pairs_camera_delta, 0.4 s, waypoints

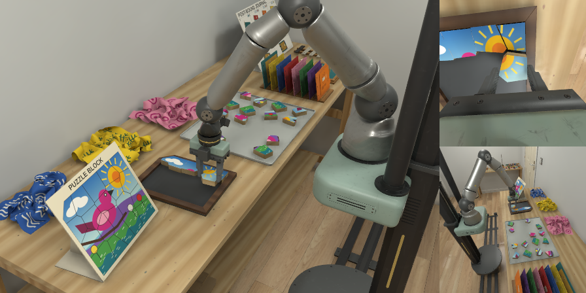R -31 86 1360, -1 85 53, 90 24 -37, 53. Base. Camera 1651, 1 -85 -53

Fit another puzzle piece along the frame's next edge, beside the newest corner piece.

position x=+1 y=+7 z=+5 rotation rx=+0.0 ry=-0.4 rz=-0.1 grip=-3 | base forward=+0 left=+1 turn_left=+0.0
